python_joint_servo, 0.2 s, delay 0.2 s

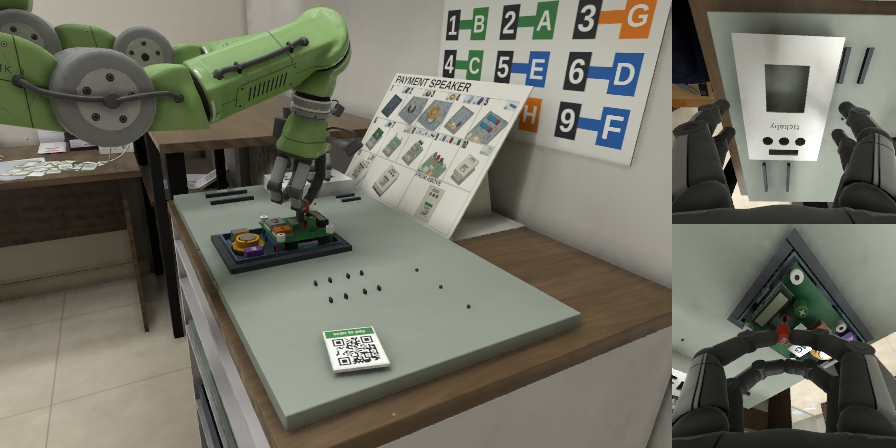R joints -17 -2 66 44 131 147 -87, 489 -30 941, -15 13 -98, -67 -74 0, 9, tips 18 -12 130, 18 12 131, -18 6 131, -18 -6 130. L joints 3 15 58 28 136 125 -134, 602 222 932, 0 0 -100, 4 -100 0, 122, tips 19 69 147, 18 -69 147, -18 -69 147, -18 69 147. Torso joints 759. Base. Camera 272 -703 1184, 37 85 -36, 92 -40 1
right.servo_j([-0.294, -0.037, 1.144, 0.760, 2.287, 2.569, -1.522])
right.gripper.move(0.009)
right.move_thumb(0.018, -0.012, 0.130)
right.move_index(0.018, 0.012, 0.131)
right.move_middle(-0.018, 0.006, 0.131)
right.move_ring(-0.018, -0.006, 0.130)
left.servo_j([0.047, 0.253, 1.011, 0.488, 2.377, 2.183, -2.343])
left.gripper.move(0.122)
left.move_thumb(0.019, 0.069, 0.147)
left.move_index(0.018, -0.069, 0.147)
left.move_middle(-0.018, -0.069, 0.147)
left.move_ring(-0.018, 0.069, 0.147)
torso.move(0.759)
base.move(0.000, 0.000, 0.000)

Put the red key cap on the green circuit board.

right.servo_j([-0.293, -0.033, 1.129, 0.765, 2.298, 2.557, -1.513])
right.gripper.move(0.000)
right.move_thumb(0.018, -0.006, 0.127)
right.move_index(0.018, 0.002, 0.124)
right.move_middle(-0.018, -0.005, 0.124)
right.move_ring(-0.018, 0.005, 0.124)
left.servo_j([0.047, 0.251, 1.013, 0.489, 2.377, 2.183, -2.344])
left.move_thumb(0.019, 0.070, 0.146)
left.move_index(0.018, -0.070, 0.147)
left.move_middle(-0.018, -0.069, 0.146)
left.move_ring(-0.018, 0.069, 0.146)
base.move(0.000, 0.000, 0.001)
